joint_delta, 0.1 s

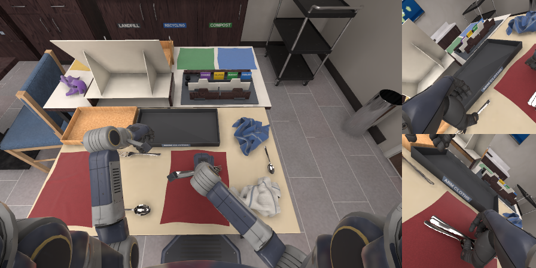R joints 15 -2 -60 96 -28 -68 46, 382 7 17, 0 0 -100, 100 4 0, 10, tips 18 29 106, 18 65 108, 7 44 74, -10 40 66, -21 39 60. L joints 4 4 6 111 15 -81 -23, 449 212 113, 0 0 -100, -97 25 0, 41, tips 14 -19 124, 21 -75 125, 4 -75 125, -13 -75 122, -28 -77 110. Torso joints 707. Base. Head 0 56. Camera 103 1 706, 56 0 -83, 0 -100 0

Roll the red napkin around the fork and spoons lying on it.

R500500501505501496497501t500500500i501500500m500500499r500500500l500500500 L500500500500500500500499t500500500m500500500r500500500l500501500 B500500500
